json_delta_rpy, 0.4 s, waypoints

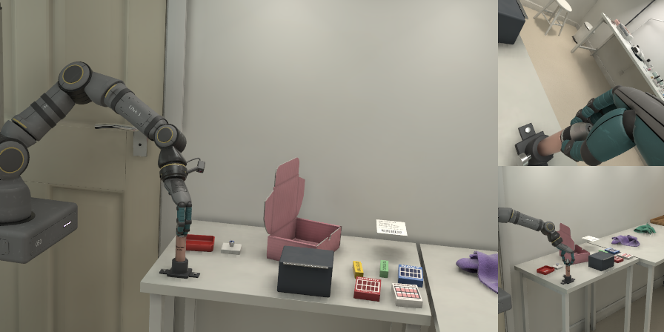R 548 -60 872, 0 0 -100, 50 -87 0, 17, tips 13 24 104, 18 54 105, 3 53 105. Camera 1025 -1621 1428, -20 95 -24, 97 22 6

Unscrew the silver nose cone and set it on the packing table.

{"arm": {"position": {"x": -0.4, "y": 0.0, "z": -0.7}, "rotation": {"roll": 0.5, "pitch": 0.5, "yaw": 36.2}, "grip": 0.01, "thumb": {"thumb_x": 0.8, "thumb_y": 17.5, "thumb_z": -5.8}, "index": {"index_x": -0.8, "index_y": -12.7, "index_z": -4.2}, "middle": {"middle_x": 0.9, "middle_y": -6.1, "middle_z": -2.1}}}
